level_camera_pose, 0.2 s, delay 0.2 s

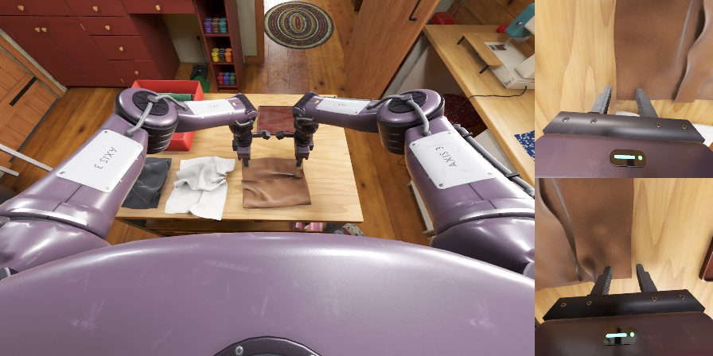R 132 695 455, 0 100 -3, -1 3 100, 44. L -89 695 453, 0 100 -3, 1 -3 -100, 44. Base. Head 0 63. Camera 717, 0 89 46, 100 0 0
R533674364500600497499503600044 L478674363500600497501497400044 B500500500 E500500

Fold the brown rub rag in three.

R533676364500600498500502600044 L478676363500600498501498400044
